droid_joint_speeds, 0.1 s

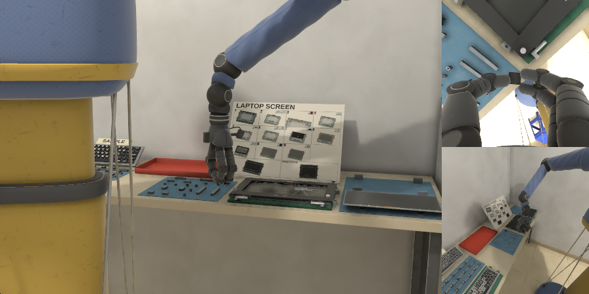R joints 75 73 -117 122 -55 -24 -64, 444 -452 53, 0 1 -100, -96 -28 0, 16, tips 0 -21 159, 15 18 160, -15 17 160. Torso joints 916. Base. Camera -1107 -268 442, 98 -12 -18, -12 -99 0

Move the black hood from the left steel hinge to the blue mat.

[-0.07, -0.11, 0.07, -0.01, -0.03, -0.03, 0.79, 0.99, 0.000, 0.000, 0.000, 0.000, 0.000, 0.000, 0.000, 0.000, 0.000, 0.000, 0.000, 0.000, 0.00]
